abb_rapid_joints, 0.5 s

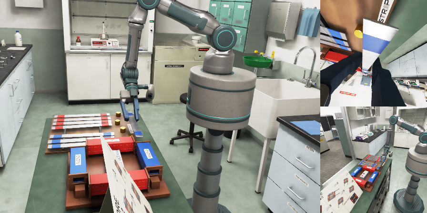R joints -12 61 113 -105 -49 8, 405 269 968, -28 69 -67, -93 -37 1, 29. Torso joints 415. Base. Camera 172 1477 1492, 9 -93 -35, -99 -12 6
MoveAbsJ [-12.5,60.8,113.1,-104.8,-49.2,8.1], vmax, fine, tool0;
g_MoveTo 29.2;
Set_torso [415.0];
Set_base [0.0,0.0,0.0];

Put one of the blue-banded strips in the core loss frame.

MoveAbsJ [-15.3,63.3,112.3,-101.3,-48.5,5.9], vmax, fine, tool0;
g_MoveTo 0.0;
